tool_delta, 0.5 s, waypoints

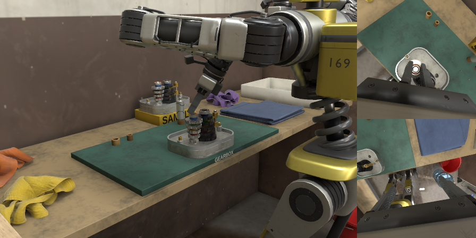R 363 89 1241, 0 100 0, 72 0 70, 110. L 35 269 1025, -49 86 10, 20 0 98, 19. Base. Camera 1228, -1 28 96, 100 3 0

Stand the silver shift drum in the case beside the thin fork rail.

R500500500 L530555486494500510528 B500500500
